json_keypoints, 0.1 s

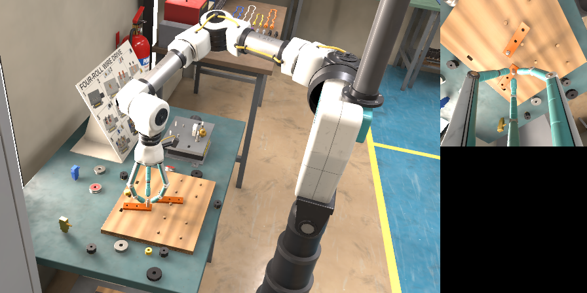R 456 14 61, 0 0 -100, -42 91 0, 20, tips 0 -17 200, 14 8 200, -14 8 200. Camera 86 879 918, 17 -80 -57, -95 -29 12
{"arm": {"points": [456.5, 14.1, 181.3, 464.3, -4.0, 61.3, 447.7, 32.1, 61.3], "thumb": [0.0, -16.5, 200.0], "index": [13.9, 8.4, 199.7], "middle": [-13.7, 8.1, 199.6]}}

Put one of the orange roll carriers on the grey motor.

{"arm": {"points": [456.1, 14.2, 166.3, 463.6, -3.3, 46.2, 447.3, 32.0, 46.4], "thumb": [0.0, -16.0, 199.6], "index": [13.7, 8.4, 199.8], "middle": [-13.0, 8.2, 199.3]}}
